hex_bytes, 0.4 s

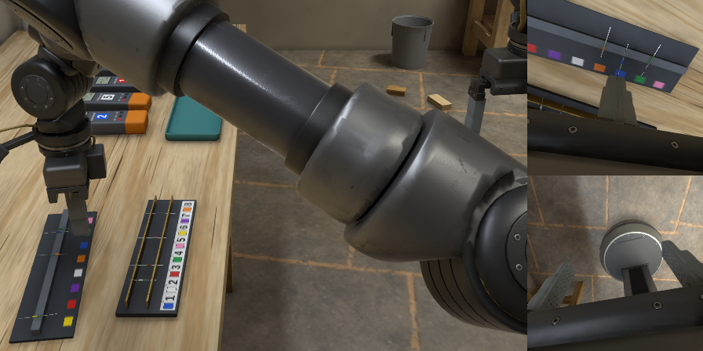R 339 394 760, 0 100 0, 99 0 12, 110. L -248 494 696, 0 100 0, -19 0 98, 0. Camera 1397, 0 51 86, 100 0 0

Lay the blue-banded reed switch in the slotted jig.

8008008008008008000005974BF78B7FF7C98EAFFF
